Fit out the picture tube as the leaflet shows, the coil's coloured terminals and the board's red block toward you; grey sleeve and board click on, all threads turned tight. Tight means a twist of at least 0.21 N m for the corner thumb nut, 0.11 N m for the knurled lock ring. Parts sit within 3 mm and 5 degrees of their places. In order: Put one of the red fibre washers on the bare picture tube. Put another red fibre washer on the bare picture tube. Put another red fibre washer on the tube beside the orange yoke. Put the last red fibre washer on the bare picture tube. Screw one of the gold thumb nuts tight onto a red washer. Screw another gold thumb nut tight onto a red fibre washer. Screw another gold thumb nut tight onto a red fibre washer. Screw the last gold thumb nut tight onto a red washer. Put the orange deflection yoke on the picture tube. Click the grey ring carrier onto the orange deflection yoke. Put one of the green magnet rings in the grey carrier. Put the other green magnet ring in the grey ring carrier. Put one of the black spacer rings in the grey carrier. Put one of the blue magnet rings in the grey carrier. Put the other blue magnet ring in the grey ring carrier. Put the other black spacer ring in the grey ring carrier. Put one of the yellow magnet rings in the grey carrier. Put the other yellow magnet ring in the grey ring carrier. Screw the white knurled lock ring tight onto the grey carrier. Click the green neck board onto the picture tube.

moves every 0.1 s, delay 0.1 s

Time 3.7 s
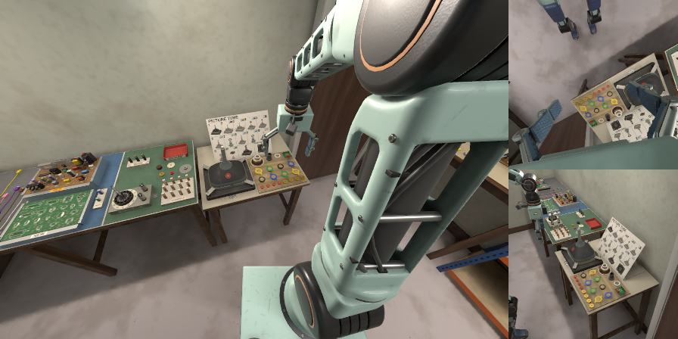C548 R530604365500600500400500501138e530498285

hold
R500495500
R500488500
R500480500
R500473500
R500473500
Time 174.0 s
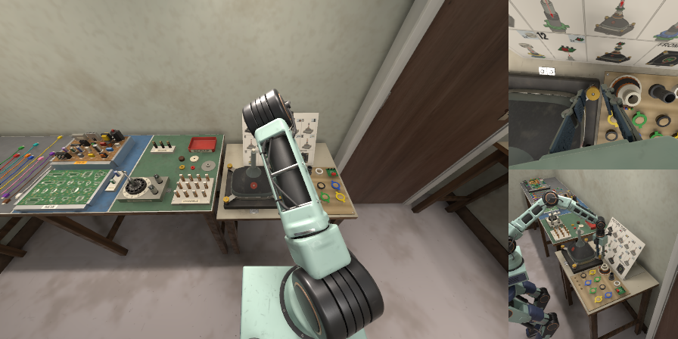C548 R532664410500600500590500543037e509548339

R500499500500448500500
R501499500500449500500
R500500500500449501500
R499500500500449501500
R500500500500448500500
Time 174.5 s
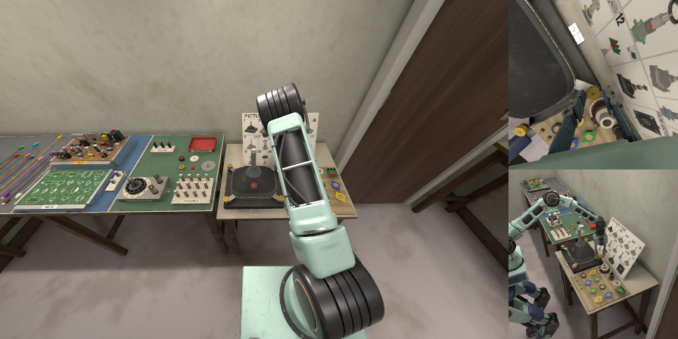C548 R532664410500600500515500599037e516544339

R500500500500448500500
R500499500500449500500
R500500500500449500500
R500500500500448500500
R501500500500448500500
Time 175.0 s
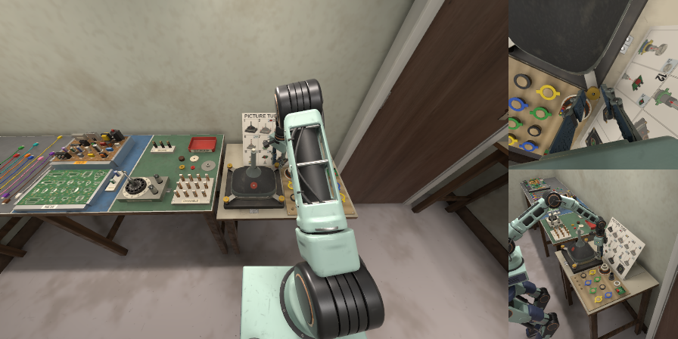C548 R532664410500600501426500567037e524542339

R500500500500449500500
R500500500500449500500
R500499500499449500500
R500499500499448500500
R500500500500449501500
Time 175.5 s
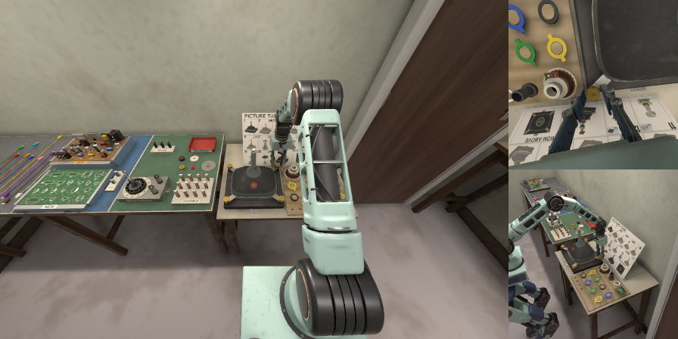C548 R532664410500600500403500476037e533541339

R500501500500449501500
R500500500500449500500
R500500500500449500500
R500500499500449500500
R500500500500449500500
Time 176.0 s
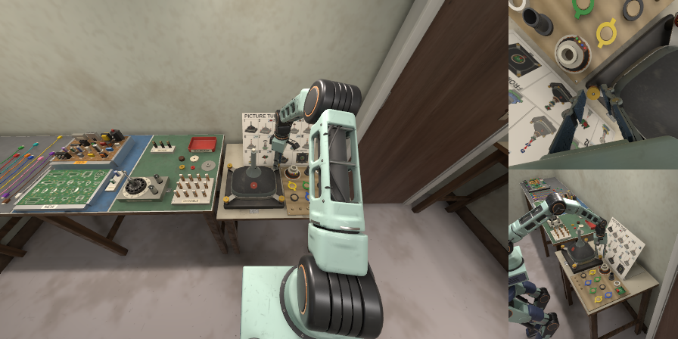C548 R532663410500600500466500406037e542542339

R500500500500448500500
R500500500500448501500
R500500500500448501500
R500500500500448500500
R500500500500448500500
